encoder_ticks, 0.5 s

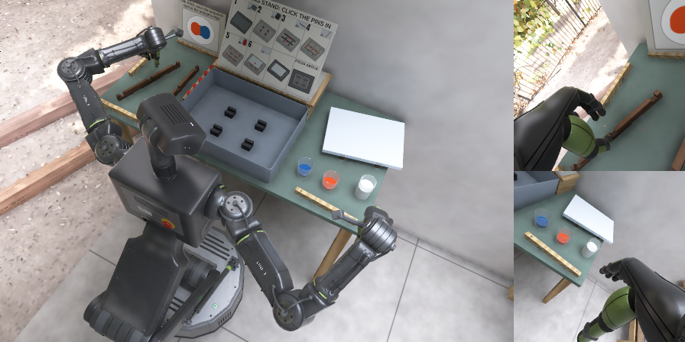R joints 94 125 -48 101 111 -99 -16, 155 -569 1009, 0 0 -100, 100 0 0, 96, tips 15 -12 123, 21 106 124, 4 106 125, -13 107 122, -28 104 102. L joints 118 61 -104 99 64 -102 92, 503 420 930, 3 6 -100, -47 -88 -6, 34, tips 15 -23 124, 24 -71 125, 6 -71 125, -10 -41 66, -21 -40 59. Torso joints 238. Base. Camera -415 -462 2002, 51 21 -84, 46 -89 6
3120,3475,1496,3195,3310,918,1865,96,15,-12,123,21,106,124,4,106,125,-13,107,122,-28,104,102,3386,2737,864,3172,2772,884,3092,34,15,-23,124,24,-71,125,6,-71,125,-10,-41,66,-21,-40,59,238,0,0,2048

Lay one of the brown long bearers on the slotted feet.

3120,3476,1495,3196,3310,918,1865,96,15,-12,123,21,106,124,4,106,125,-13,107,122,-28,104,102,3333,2727,822,3106,2748,912,3171,34,15,-23,124,24,-72,125,6,-71,125,-10,-41,67,-21,-40,59,238,0,0,2048
